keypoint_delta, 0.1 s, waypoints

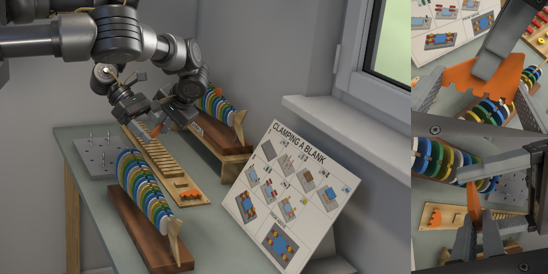R -79 555 1461, -37 79 49, -73 -57 37, 9. L -94 578 1468, 73 58 -37, -45 0 -89, 83. Base. Camera 835, 2 37 93, 100 -7 0

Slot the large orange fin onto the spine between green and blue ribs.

R500499500495496504508506497 L501500500502499506497499495 B500500500
